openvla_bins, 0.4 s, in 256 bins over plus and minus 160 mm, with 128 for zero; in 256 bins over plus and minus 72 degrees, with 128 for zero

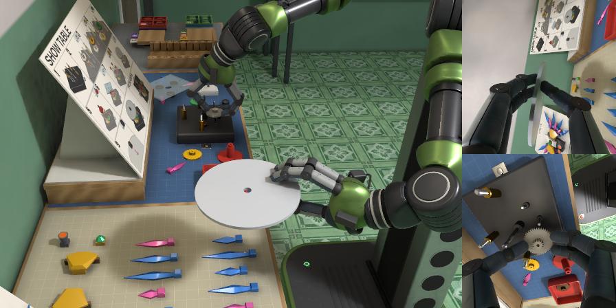R -39 -103 1170, -5 83 56, 98 14 -12, 30, tips 0 -23 129, 12 24 131, -12 24 131. L 80 39 751, -91 -36 20, -18 78 60, 0, tips 0 9 144, 12 -7 146, -12 -6 146. Base. Camera 625, 2 -83 -56

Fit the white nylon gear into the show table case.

128 141 137 128 128 128 31 128 128 128 128 128 128 128 128 128 128 128 128 128 128 128 0 128 128 128 128 128 128 128 128 128 128 128 128
